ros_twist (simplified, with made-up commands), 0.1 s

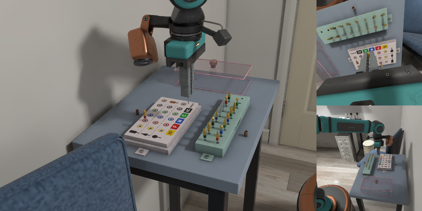R 431 483 104, 0 -1 -100, -32 95 0, 6. Camera -24 1024 442, 63 -62 -47, -72 -69 -5

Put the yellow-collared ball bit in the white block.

twist: {linear: {x: 0.042, y: 0.148, z: -0.035}, angular: {x: 0.00, y: 0.00, z: 0.00}}
gripper: {position: 0.006}
